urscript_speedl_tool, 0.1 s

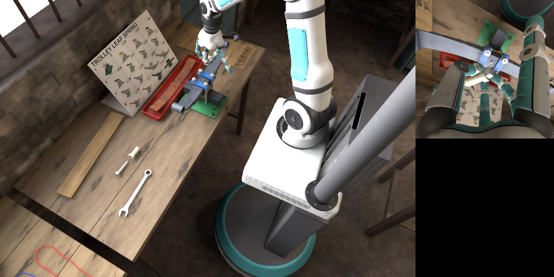R 6 819 909, -3 100 5, -85 0 -53, 22, tips 0 -19 147, 100 -32 140, 12 15 146, -11 15 146, -100 -33 140. Base. Camera 1923, 0 85 53, 100 0 0

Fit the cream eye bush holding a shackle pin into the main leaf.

speedl(in_tool([-0.018, -0.252, 0.003, -0.06, -0.05, -0.69]), a=5)
rq_move(244)
set_thumb([0.000, 0.000, 0.000])
set_index([0.000, 0.000, 0.000])
set_middle([0.000, 0.000, 0.000])
set_ring([0.000, 0.000, 0.000])
set_little([0.000, 0.000, 0.000])
set_base([0.000, 0.000, 0.00])
